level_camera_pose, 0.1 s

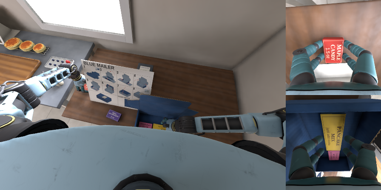R 130 669 74, -25 97 4, -19 -1 -98, 51, tips 19 -33 131, 19 34 131, -19 34 131, -19 -33 131. L -423 721 385, 0 100 0, 28 0 96, 44, tips 19 30 131, 19 -31 131, -19 -30 131, -19 30 131. Base. Head 6 66. Camera 1518, 0 91 41, 100 0 0
R532667269475597504481499402051t500500500i500500500m500500500r500500500 L394680346500600500528500596044t500500500i500500500m500500500r500500500 B500500500 E500500

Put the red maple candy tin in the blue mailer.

R531655267481598493473488404032t500509500i500490500m500490500r500510500 L394680346500600500528500596030t500487497i500520495m500519495r500480495
